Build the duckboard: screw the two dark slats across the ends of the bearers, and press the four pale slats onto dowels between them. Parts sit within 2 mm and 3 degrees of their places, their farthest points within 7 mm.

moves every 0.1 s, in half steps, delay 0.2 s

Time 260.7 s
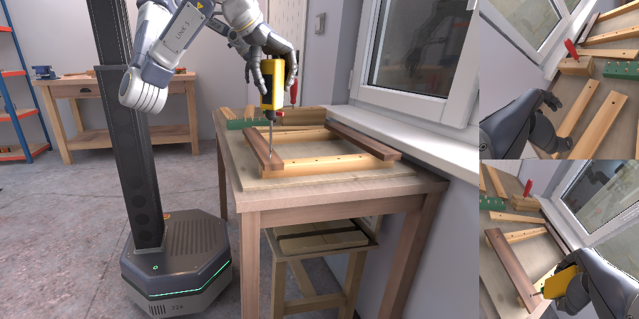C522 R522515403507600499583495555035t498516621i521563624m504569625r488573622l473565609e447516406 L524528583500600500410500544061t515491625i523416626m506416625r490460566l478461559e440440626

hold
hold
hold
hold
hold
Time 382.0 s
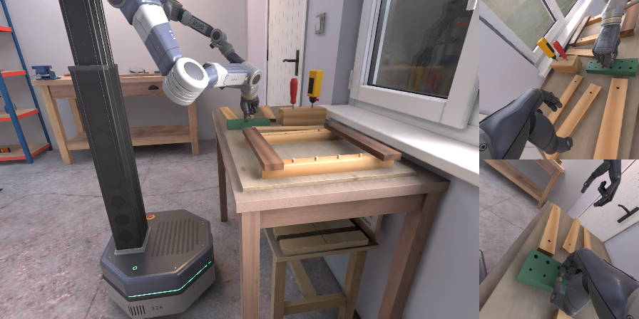C522 R511563514501600506502494600002t517534606i518557608m507544574r490540566l479539559e470512420 L503528583500600500410500544061t515491625i523416626m506416625r490460566l478461559e418441626

Rt500503500i501495500
Rt500500499i500499499
R499500498t501503497i501497497m500500498r500501498l500501499
R499496498t501506496i501494496m500500497r500500497l501500497
R499478498t501507496i501494496m500500497l501501497
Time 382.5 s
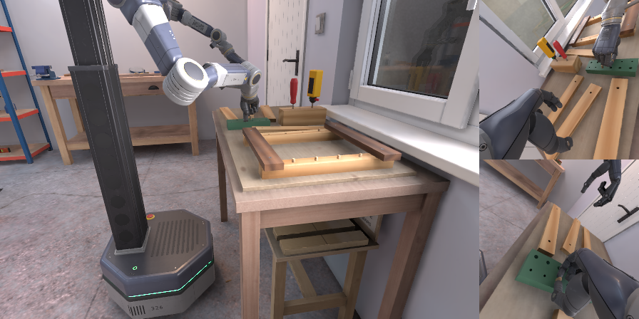C522 R511563513501600506502494600000t518535606i519554607m507544573r490540565l479539559e470512420 L503528583500600500410500544061t515491625i523416626m506416625r490460566l478461559e418441626

R499458498t501507497i501493497m500500497r500500497
R500444494m500500497r500500497l500500498
R503440486m500500497r500500497l500500498
R514450460m500500497r500500497l500500498
R526468434
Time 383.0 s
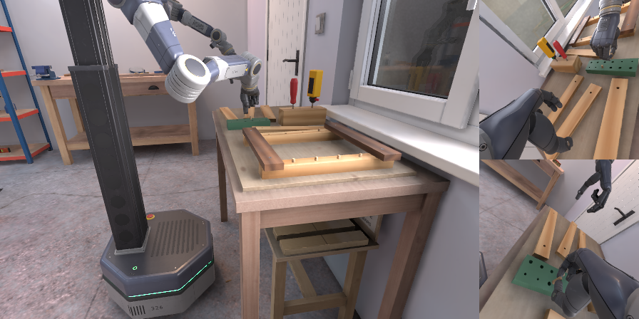C522 R511550511501600506502494600000t518535606i520554608m507544568r491540560l479540555e472510418 L503528583500600500410500544061t515491625i523416626m506416625r490460566l478461559e418441626

R534484416m500500497r500501497l500501498e486484458
R536494406
R537498404m500500497l500501498
R537498404m500501498r499501499
R536500406
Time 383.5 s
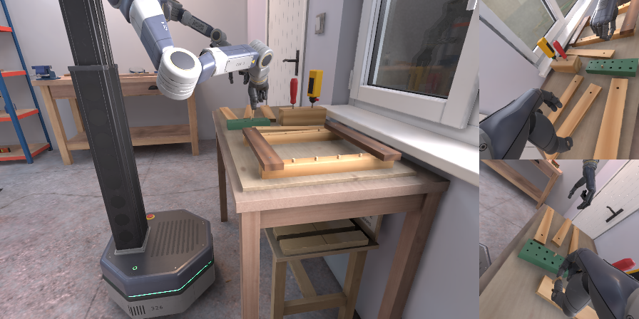C522 R520547489501600507502493600000t518535606i520553608m507544565r491541557l479541552e467507407 L503528583500600500410500544061t515491625i523416626m506416625r490460566l478461559e418441626

R533500414e494482474
R529504426m500500499r500502499l500501499
R523512439
R514528458
R508538476
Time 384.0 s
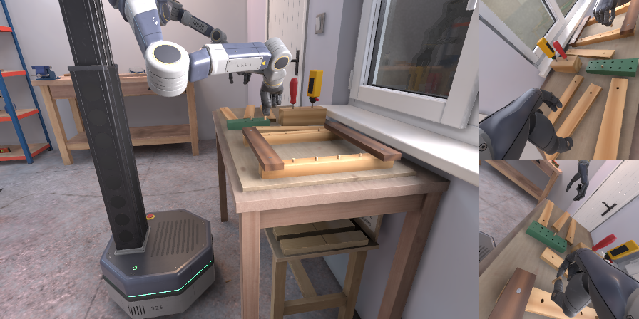C522 R529548467501600507502493600000t518535606i520553608m507545563r490543556l478542551e464504402 L503528583500600500410500544061t515491625i523416626m506416625r490460566l478461559e418441626

R503538490
R499530498
R498516501
hold
hold
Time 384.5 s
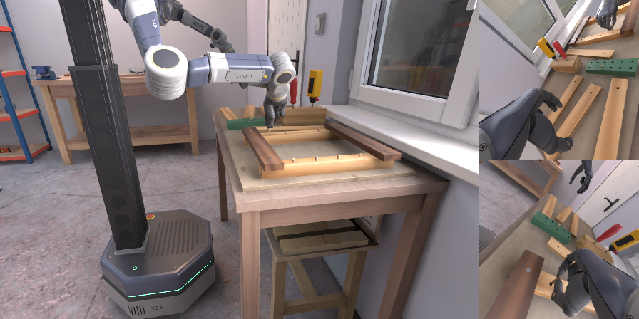C522 R530557464501600506502494600000t518535606i520553608m507545563r490543556l478542551e463506403 L503528583500600500410500544061t515491625i523416626m506416625r490460566l478461559e418441626

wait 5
R497504499
R497510497
R499512498
R499510498
R497508499
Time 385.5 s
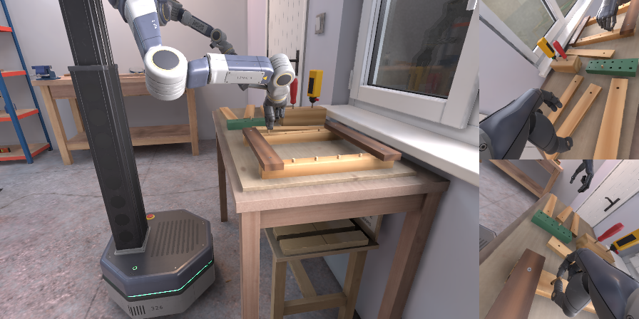C522 R530558464501600506502494600000t518535606i520553608m507545563r490543556l478542551e463506404 L503528583500600500410500544061t515491625i523416626m506416625r490460566l478461559e418441626

R497508499
R497506499e506496498
hold
hold
Rt501506498i500495497
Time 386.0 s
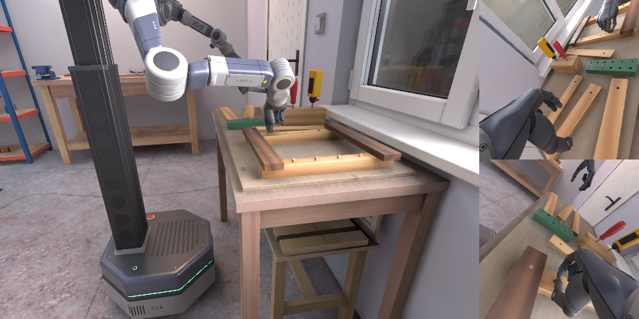C522 R530560464501600506502494600000t518535606i520554608m507545563r490543556l478542551e463506404 L503528583500600500410500544061t515491625i523416626m506416625r490460566l478461559e418441626

Rt500502499i500498499
Rt500499500i500501500
Rt500498500i500502500
Rt500496500i500503500
Rt500495500i500504500
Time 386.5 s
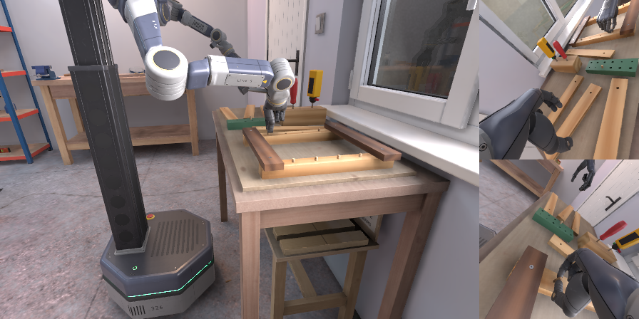C522 R530560464501600506502494600000t517535606i519555608m507545562r490543556l478542551e463506404 L503528583500600500410500544061t515491625i523416626m506416625r490460566l478461559e418441626

Ri499508500m500499505r500498504l500498504
Rt500499500i499506500m500499506r500499503l500499503
Rt500501501m500501507r500498507l501498506
R499496498m500500506r500500504l500500503
R499492496m500500505r500500504l500500503
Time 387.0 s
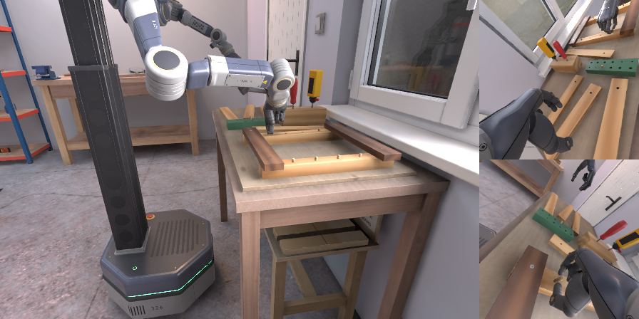C522 R530560464501600506502494600008t517530606i518563607m507544568r490541560l478540554e463506404 L503528583500600500410500544061t515491625i523416626m506416625r490460566l478461559e418441626

R499478496m500499504r500500502l500500502
R499468503r500500502
R498478516i499500500
R495496526r500499501l501500501
R497510519r500499501
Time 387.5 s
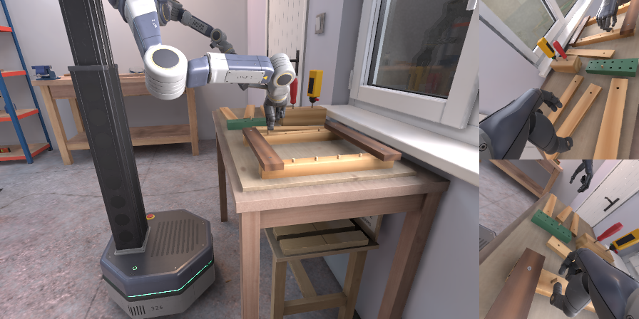C522 R530556464501600506502494600007t517531607i518563607m507543574r490541564l478540558e463505403 L503528583500600500410500544061t515491625i523416626m506416625r490460566l478461559e418441626

R498516507r500499501
R498522501l500499501
R497528499
R498530501
R498528501
